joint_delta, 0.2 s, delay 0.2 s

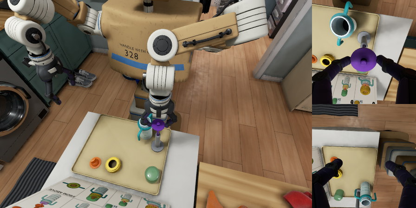R joints 148 24 -127 105 -68 46 -17, 371 -238 260, 0 0 -100, -100 0 0, 80, tips 0 -49 146, 0 48 147. L joints 132 9 -115 94 -70 38 93, 396 131 207, 0 0 -100, -17 98 0, 44, tips 0 30 146, 0 -31 147. Torso joints 444. Base. Camera 687 187 722, -59 -13 -80, -23 97 1

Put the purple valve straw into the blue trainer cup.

R500500500499500500499501t500499500i500500500 L588461467450506610475485t500493498i500510497 B500500500
